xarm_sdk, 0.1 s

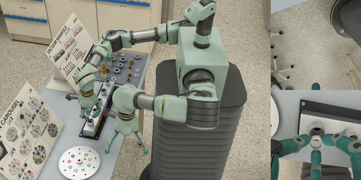R 513 47 970, 0 0 -100, -54 -84 0, 22, tips 0 -19 146, 17 10 146, -17 10 146. L 326 360 1162, 0 0 -100, 0 -100 0, 142, tips 0 82 147, 71 -41 147, -71 -41 147. Base. Camera 298 1178 2190, 0 -73 -68, -100 -1 1
right.set_servo_cartesian([513.4, 47.2, 969.7, 179.8, -0.2, -32.4])
right.set_gripper_position(135)
right.move_thumb(0.0, -18.8, 146.3)
right.move_index(16.9, 9.9, 146.2)
right.move_middle(-16.6, 10.0, 146.1)
left.set_servo_cartesian([326.1, 360.0, 1161.8, 179.8, 0.0, 0.1])
left.set_gripper_position(850)
left.move_thumb(0.0, 82.0, 146.6)
left.move_index(71.1, -41.1, 146.5)
left.move_middle(-71.1, -41.0, 146.5)
base.move(0.0, 0.0, 0.0)

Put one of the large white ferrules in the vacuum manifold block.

right.set_servo_cartesian([512.4, 46.5, 969.3, 179.8, -0.2, -32.4])
right.set_gripper_position(46)
right.move_thumb(0.0, -16.6, 145.9)
right.move_index(14.5, 7.4, 145.1)
right.move_middle(-13.4, 8.4, 144.9)
left.set_servo_cartesian([326.0, 359.7, 1162.0, 179.9, 0.0, 0.1])
base.move(0.1, 0.1, 0.0)
